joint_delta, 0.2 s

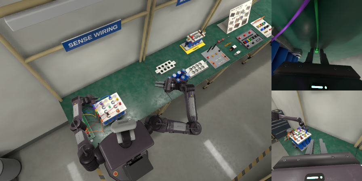R joints 111 130 -96 108 -64 51 -138, 347 -464 372, 67 66 -34, 70 -71 0, 18. L joints 61 5 -77 21 -54 23 15, 615 -3 17, 7 -69 -72, 99 10 0, 21. Torso joints 751. Base. Camera -55 68 1560, 33 -27 -91, -51 -86 7

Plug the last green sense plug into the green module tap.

R500500500501500500500500 L502494494488502507499479 B500500500
